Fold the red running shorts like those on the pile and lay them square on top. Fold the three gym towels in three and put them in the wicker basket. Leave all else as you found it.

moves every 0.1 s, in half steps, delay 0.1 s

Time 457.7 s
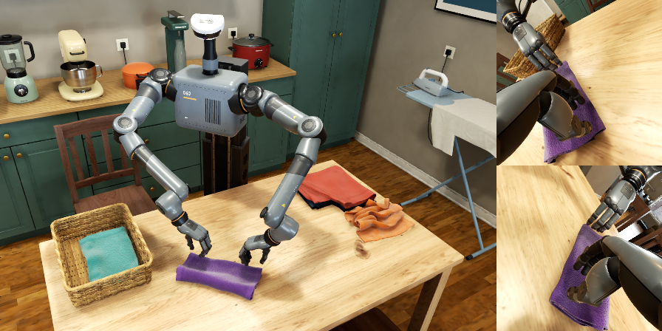C531 R465766548501600500596500471032t516522624i526571625m506572624r485571621e389676613 L518767535501600500596499471033t517478624i526429625m506428624r485428621e564658582

hold
hold
Le506508505
Le513518513
Le516528518
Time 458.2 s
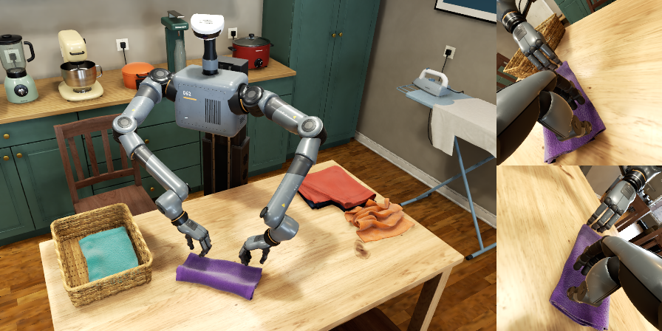C531 R465766548501600500596500471032t516522624i526571625m506572624r485571621e389677612 L518767535501600500596499471033t517478624i526429625m506428624r485428621e565659583

Le514528517
Le514530519
Le514532521
Le512536521
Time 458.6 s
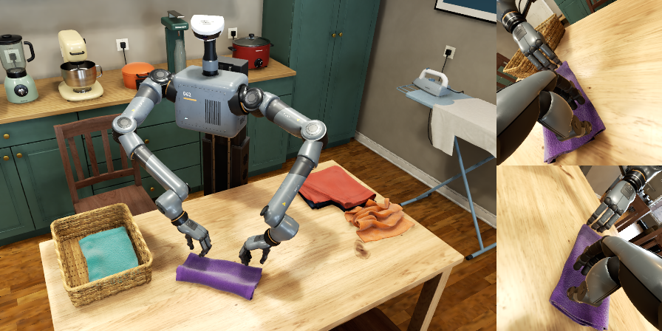C531 R465766548500600500596500471032t516522624i526571625m506572624r485571621e388677612 L518767535501600500596499471033t517478624i526429625m506428624r485428621e568665587

Le510536521
Le510538525
Le508540525
Le506544527
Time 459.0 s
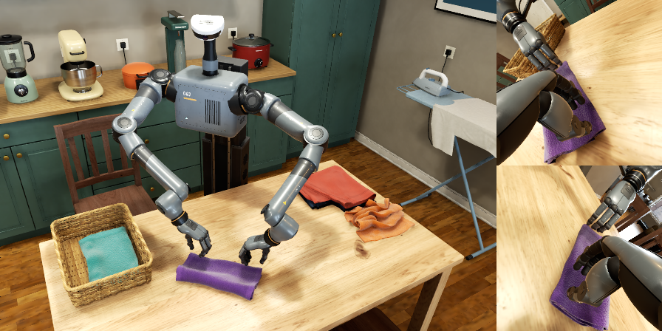C531 R465766548501600500596500471032t516522624i526571625m506572624r485571621e389677612 L518767535500600500595500470033t517478624i526429625m506428624r485428621e570672592

Le502548526
Rt500499500i500502500m500501500r500502500 L500500500t500501500i500499500m500499500r500499500e498550526
R500500500500504500500t500493500i501507500m500507500r499507500 L502500500500496500500t500507500i501493500m500493500r499493500e500530520
R500500500500508500500t500492500i501508500m500508500r499508500 L502500500500490500500t500508500i501492500m500492500r499492500
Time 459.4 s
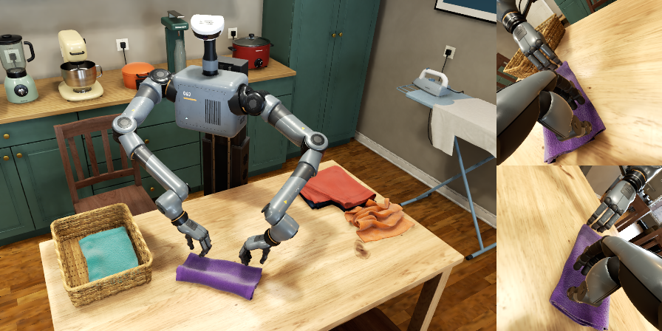C531 R465766548501600500596500471033t516522624i526571625m506572624r485571621e389677612 L518767535500600500595500470033t517478624i526428625m506428624r485428621e571682597

R500500500498514500500 L500500498498484502500
R500500500498520500500 L498502498498480502500
R500500498498524500500 L498502500500476502500
R498502500496528498500 L498502498500472502500
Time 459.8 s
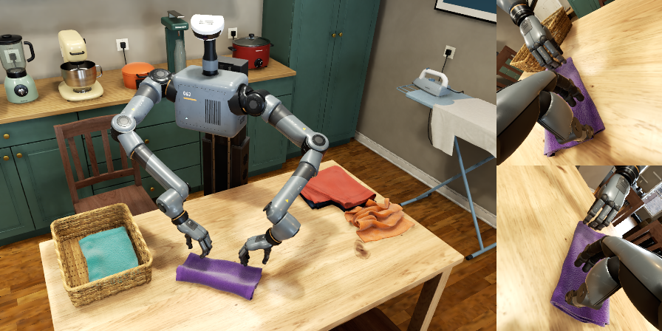C531 R465766548500600500592500461048t516515624i526579625m506579624r485579621e387674612 L518768535500600499598500481048t517485624i526421625m506421624r484421621e573683600

R500504502496532498500e481518514 L498502498498468504500
R502506504498532498500 L498502498498468504500
R502504504498532498500 L498502500498468504500
R498504502498532498500 L498502498498468502500
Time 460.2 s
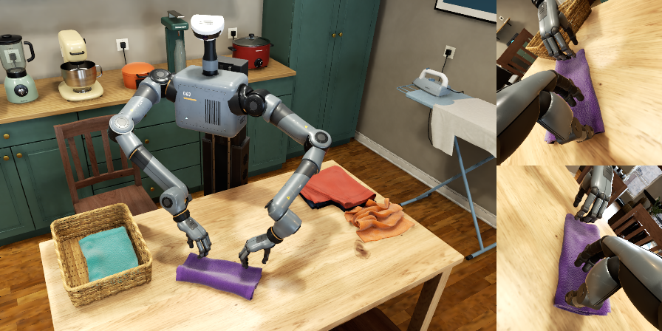C531 R465767548501600498581498442048t516514624i526579625m506580624r485579621e384678615 L517768534498600499600502503049t517486624i526421625m506420624r484420621e576682604

R498504500496532498500 L498502498498468502500
R500504500496532498500 L498504498498468502500
R502504500496532500500 L500504498498468504500
R502504500496532500500 L500502498500468504500
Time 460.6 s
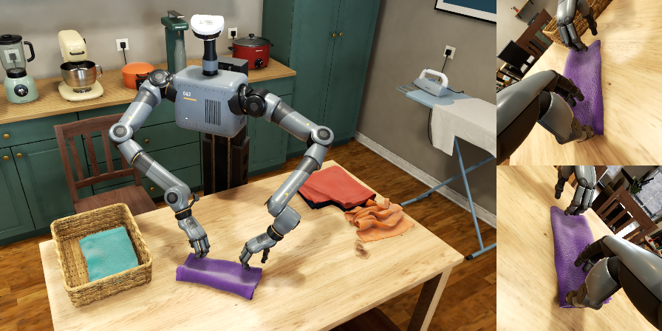C531 R464767548502600496565496424048t516514624i526579625m506580624r485579621e382690622 L517769533497600497596504527049t517486624i526421625m506420624r484420621e579679608

R500504500496532500500e510536523 L498502498500468502500e510480505
R498504500496532498500 L498502498498468502500
R500502500498532498500 L498502498498468504500
R500502502498532500500 L498502500498468504500
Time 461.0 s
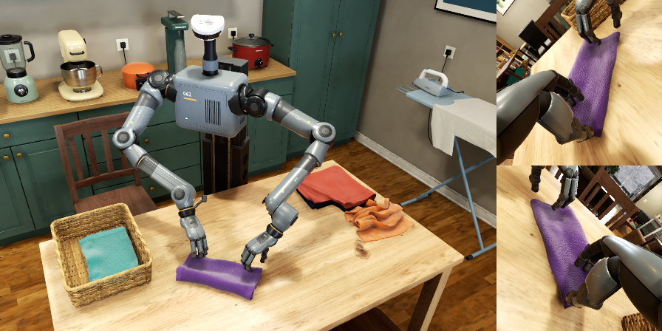C531 R464768548501600493544493411048t516514624i526579625m506580624r485579621e385698628 L517769533496600495587505549049t517486624i526421625m506420624r484420621e581676609

R502504502496532500500 L496504502498468504500
R502504500496532500500 L498502500498468502500
R500504500498532500500 L500502496498466502500
R500502500498532500500 L500502496498466502500
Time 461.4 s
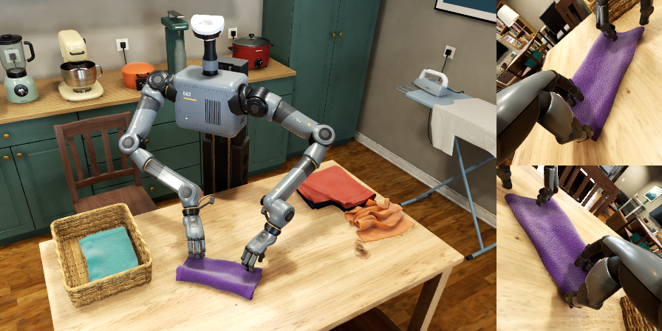C531 R464768548500600491521491403048t516514624i526579625m506580624r485579621e389705631 L516770533496600493573508568049t517486624i526421625m506420624r484420621e581684617

R502502500496532500500e526514506 L500504498498468502500
R502502500496530500500 L500502498498468502500
R500504500496530498500 L498502498498468502500
R500504500498532498500 L498502498498468502500
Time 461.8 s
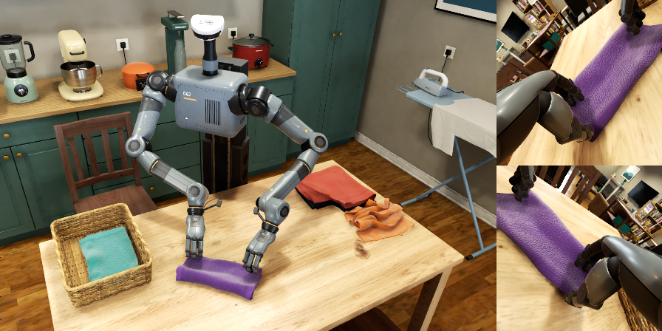C531 R464769547499599489500489401048t516514624i526579625m506580624r485579621e395709633 L516770532496600491557510582049t517486624i526421625m506420624r484420621e576698628

R500502500498528500500 L498502498498472502500
R502500500498522500500 L500502498498476502500
R500502500498518500500 L500504498500482502500
R500502500498514500500 L498502500500488500500
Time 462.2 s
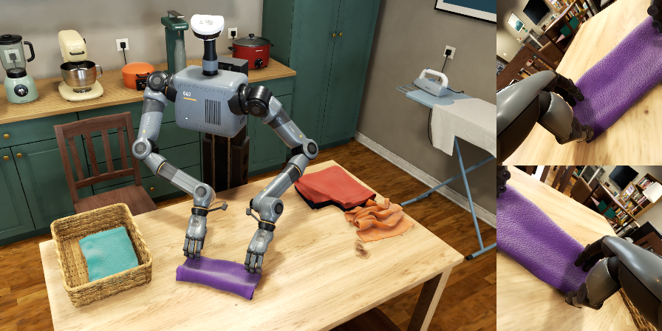C531 R464769547498599488477488403049t516514624i526579625m506580624r485579621e402711634 L516771531496599489535512593049t517486624i527421625m506420624r484420621e569708636

L498500500500494500500
hold
hold
R498504498 L500502502
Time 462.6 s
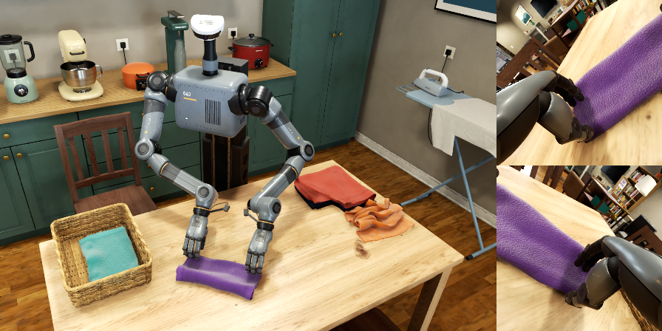C531 R464769547497599488471487405048t516514624i526579625m506580624r485579621e404712634 L516771531496599489529512595049t517486624i526421625m506420624r484420621e566711637

R496506496 L502506504
R497510494 L501512508
R499514494 L501514510
R499518494 L501518508
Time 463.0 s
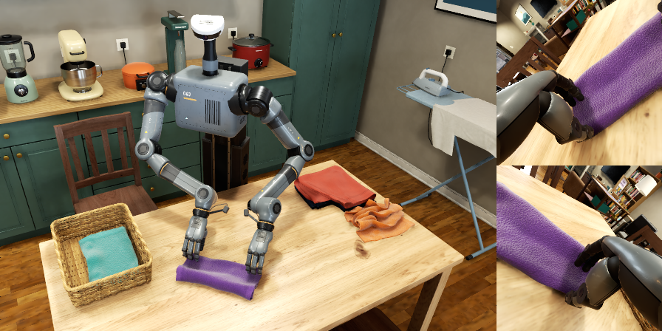C531 R464771546497599488471487405048t516514624i526579625m506580624r485579621e404712634 L516772532496599489529512595049t517486624i527421625m506420624r484420621e566711638

R498520496 L501522506
R498520498 L502522502
R500518500 L500518500
R500514500 L500512500
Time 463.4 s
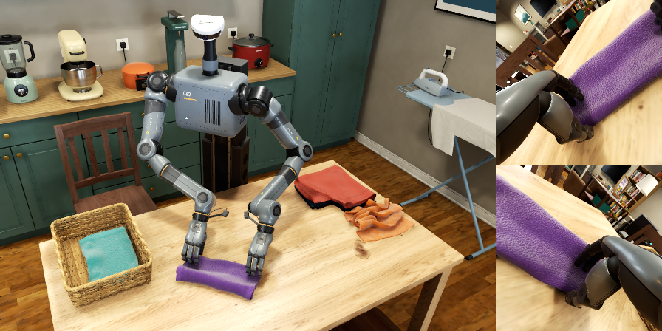C531 R464775545497599488471487405049t516514624i526579625m506580624r485579621e406712634 L516777533496599489529512595049t517486624i526421625m506420624r484420621e565712639

R500510500 L500508500
L500506500i500500499
hold
hold
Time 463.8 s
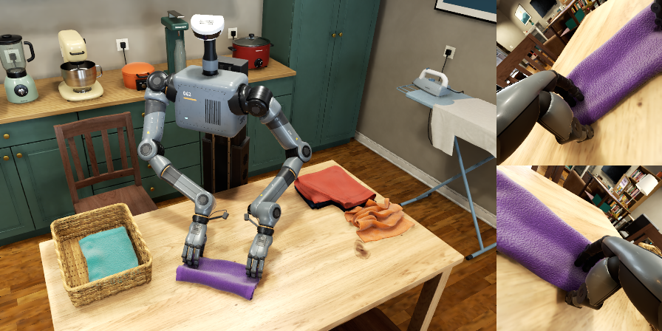C531 R464777545497599488471487405049t516514624i527579625m506580624r485579621e407712634 L517779533496599489529512595048t517486624i526421625m506421624r484420621e564713639

R500502500
Rt500505500i500497500m500497501r500497500 Lt500497499i500503500m500502500r500502500
Rt500508500i500495500m500495501r500495500 Lt500495500i500505501m500505501r500505500
Ri499495500m500495500r500495500 Lt500495500m500505500
Rt500505500i499495500m500494500r500495500 Lt500496500i500505500m500505500r500505500
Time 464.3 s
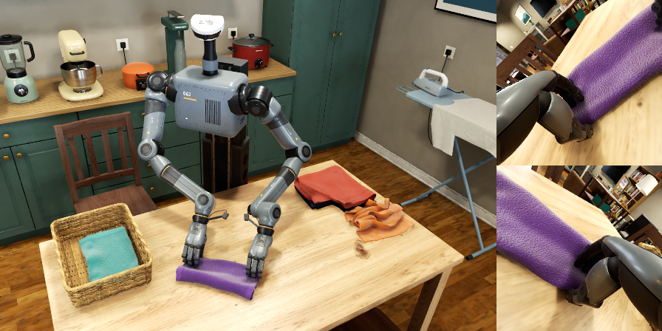C531 R464777545497599487471487405041t516520624i526577625m506577625r485576621e407712634 L516779533496599489529512595043t517483623i526423625m506423625r485423621e564713639

Rt500504500i499494500m500494500r501494500 Lt500496500i499506500m500506500r500504500
Rt500505500i499494500m500494500r500494500 Lt500496500i499506500r500504500
Ri499493500m500494500r501494500 Li499506500m500505500r500504500
Rt500505500i499493500m500494500r501494500 Lt500496500i499507500m500506500r500504500
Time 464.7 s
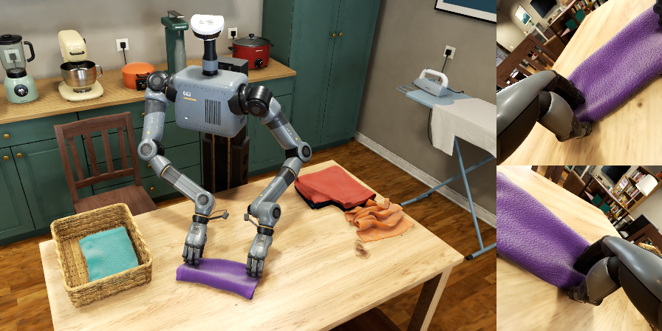C531 R464777545497599487471487405030t516524624i526571625m506571625r485570621e407712634 L516779533496599488529512595034t517478624i526428625m506428625r485429621e564713639

R500502500502500500500t500505499i499493499m500494499r501494500 Lt500496500i499507500m500506500r500504500
Rt500505499i499492499m500494499r501494500 Lt500495500i499508500m500506500r500504500
Rt501506499i499492499m500494499r501494499 Lt500495500i499509499m500506499r500504500
Rm500495500r501494499 Lt500494500i499509499m500507499r500504500
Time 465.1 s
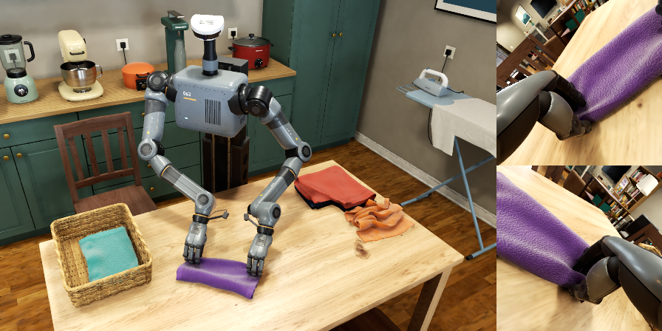C531 R464777545497599488471487405020t516528624i525565625m506565625r486563622e407712634 L516778533496599488529512595026t517476624i525434626m506433625r486433621e564713639

Ri499494500m500495500r501494500 Lt500494499i499509499m500507499r500504500
Rt500505500i499493500m500495500 Lt500493499i499508499r500504500
Rt500501500i499492499m500494500r500495500 Lt499497499i499509499m500506500r500504500
Ri500496499m500494500r501494499 Li499509499m500506500r500504500
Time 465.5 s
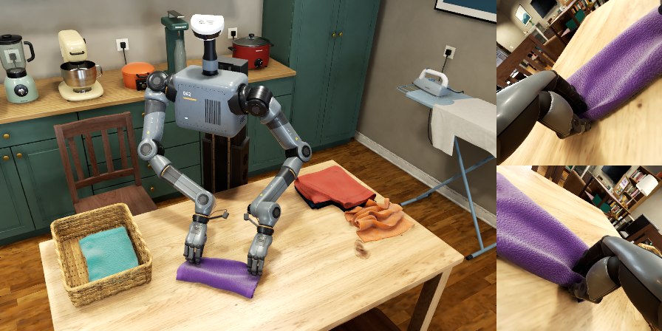C531 R464776545497599488471487405016t517528624i525561626m506561625r487557622e407712634 L516778533496599488529512595017t517473624i524442626m506438625r486438621e564713639

Rm500494499r501493499 Li499509499m500506500r500504500
Rt500505499i500496499m500498499r500496499 L502506500i499509498m500507499r500504500
Rt502518495i499489496m500496497 Lt500498500m500507499r500504500
Rt503530490i499482493m500493496 Lt501491498i500506498m500504498r501507500
